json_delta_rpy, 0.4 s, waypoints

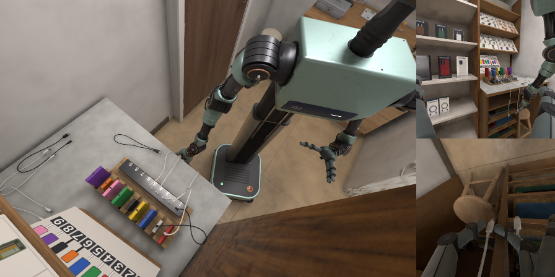R 160 -478 652, 18 -47 -86, 62 73 -27, 55, tips 0 -9 145, 12 104 128, -12 22 146. L 164 169 1047, 56 -80 20, -81 -58 -5, 126, tips 0 96 132, 12 -103 128, -12 -103 128. Base. Camera 544 -367 1848, -44 4 -90, -15 98 12

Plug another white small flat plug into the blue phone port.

{"right": {"position": {"x": 0.8, "y": -0.6, "z": -0.1}, "grip": 0.39, "thumb": {"thumb_x": 0.0, "thumb_y": 0.1, "thumb_z": 0.0}, "middle": {"middle_x": 0.0, "middle_y": -12.0, "middle_z": -1.0}}, "left": {"position": {"x": 0.1, "y": 0.2, "z": 0.0}, "thumb": {"thumb_x": 0.0, "thumb_y": -0.1, "thumb_z": 0.1}, "index": {"index_x": 0.0, "index_y": -0.1, "index_z": -0.1}, "middle": {"middle_x": 0.0, "middle_y": -0.1, "middle_z": -0.1}}}
